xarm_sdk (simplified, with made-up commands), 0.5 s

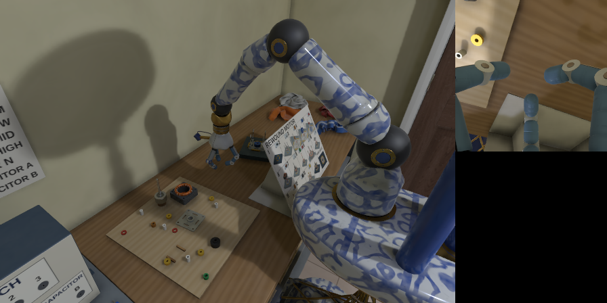R 558 -11 114, 3 0 -100, -6 -100 -1, 39, tips 0 -34 136, 21 12 133, -21 12 133. Base. Camera 64 634 681, 49 -69 -53, -82 -58 0
arm.set_servo_cartesian([558.2, -10.8, 113.7, -179.6, -1.7, -3.2])
arm.set_gripper_position(236)
arm.move_thumb(0.0, -34.0, 136.0)
arm.move_index(21.4, 12.2, 132.8)
arm.move_middle(-21.1, 12.3, 132.8)
base.move(0.0, 0.0, 0.0)

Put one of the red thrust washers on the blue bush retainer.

arm.set_servo_cartesian([551.5, 111.5, 100.9, -179.8, -1.1, -0.2])
arm.set_gripper_position(163)
arm.move_thumb(0.0, -21.7, 132.8)
arm.move_index(18.7, 10.5, 132.4)
arm.move_middle(-18.3, 11.0, 132.8)
base.move(0.0, -0.3, 0.0)
